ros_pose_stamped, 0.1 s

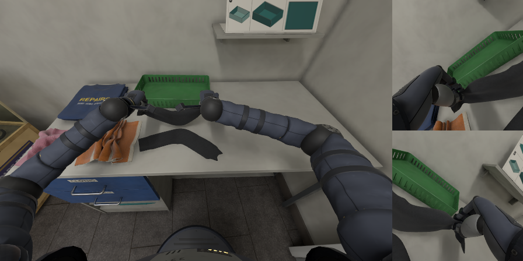R 631 -34 512, 41 0 -91, 91 -1 41, 0, tips 15 38 125, 22 51 126, 3 48 126, -13 47 122, -28 49 109. L 629 232 512, 41 0 -91, -91 1 -41, 0, tips 14 -36 126, 22 -51 126, 3 -51 126, -12 -47 121, -27 -49 109. Base. Head 0 49. Camera 128 0 924, 66 0 -75, 0 -100 0
right_pose: {position: {x: 0.6307, y: -0.0343, z: 0.5120}, orientation: {x: 0.694, y: 0.689, z: 0.146, w: 0.148}}
right_gripper: {position: 0.0000}
right_thumb: {thumb_x: 0.0153, thumb_y: 0.0383, thumb_z: 0.1248}
right_index: {index_x: 0.0220, index_y: 0.0513, index_z: 0.1260}
right_middle: {middle_x: 0.0026, middle_y: 0.0480, middle_z: 0.1262}
right_ring: {ring_x: -0.0127, ring_y: 0.0472, ring_z: 0.1218}
right_little: {little_x: -0.0279, little_y: 0.0492, little_z: 0.1094}
left_pose: {position: {x: 0.6291, y: 0.2315, z: 0.5124}, orientation: {x: -0.688, y: 0.694, z: -0.149, w: 0.151}}
left_gripper: {position: 0.0000}
left_thumb: {thumb_x: 0.0142, thumb_y: -0.0365, thumb_z: 0.1257}
left_index: {index_x: 0.0221, index_y: -0.0509, index_z: 0.1258}
left_middle: {middle_x: 0.0035, middle_y: -0.0509, middle_z: 0.1265}
left_ring: {ring_x: -0.0123, ring_y: -0.0469, ring_z: 0.1214}
left_little: {little_x: -0.0272, little_y: -0.0491, little_z: 0.1092}
base: {forward: 0.0000, left: 0.0000, turn_left: 0.000}
head: {pan: 0.001, tilt: 0.851}

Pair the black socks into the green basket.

right_pose: {position: {x: 0.6394, y: -0.0333, z: 0.4990}, orientation: {x: 0.694, y: 0.684, z: 0.158, w: 0.161}}
right_gripper: {position: 0.0003}
right_thumb: {thumb_x: 0.0209, thumb_y: 0.0795, thumb_z: 0.1019}
right_index: {index_x: 0.0181, index_y: 0.0269, index_z: 0.1138}
right_middle: {middle_x: 0.0048, middle_y: 0.0355, middle_z: 0.1191}
right_ring: {ring_x: -0.0127, ring_y: 0.0479, ring_z: 0.1218}
right_little: {little_x: -0.0277, little_y: 0.0494, little_z: 0.1093}
left_pose: {position: {x: 0.6449, y: 0.2296, z: 0.5005}, orientation: {x: -0.682, y: 0.693, z: -0.165, w: 0.165}}
left_thumb: {thumb_x: 0.0165, thumb_y: -0.0602, thumb_z: 0.1168}
left_index: {index_x: 0.0203, index_y: -0.0380, index_z: 0.1209}
left_middle: {middle_x: 0.0043, middle_y: -0.0440, middle_z: 0.1231}
left_ring: {ring_x: -0.0123, ring_y: -0.0466, ring_z: 0.1212}
left_little: {little_x: -0.0279, little_y: -0.0495, little_z: 0.1092}
